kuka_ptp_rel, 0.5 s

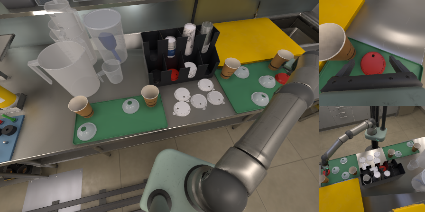R joints 25 74 0 31 -4 39 8, 819 -374 57, 51 -29 -81, -50 -87 0, 104. Torso joints 498. Base. Head 20 60. Camera -5 173 672, 46 17 -87, 35 -94 0

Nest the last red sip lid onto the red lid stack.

PTP_REL {A1 -0.05, A2 3.09, A3 -0.18, A4 -0.87, A5 0.00, A6 -2.21, A7 0.23}
